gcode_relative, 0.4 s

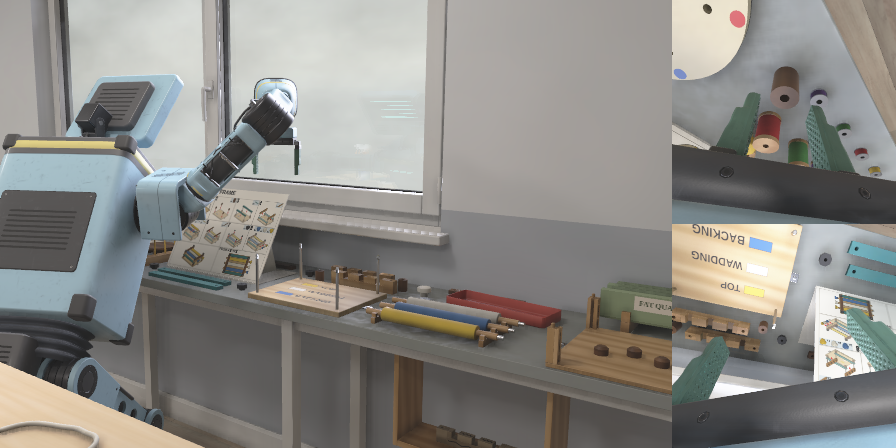R 369 -436 1118, 0 0 -100, 0 100 0, 110. L 713 420 819, 24 6 -97, -25 97 0, 44. Base. Camera -1505 -943 1274, 97 17 -16, 18 -98 1

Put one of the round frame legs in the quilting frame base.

T2 G91 G1 X0.5 Y0.4 Z-18.7 A0.1 B-0.5 C0.0 S44.1
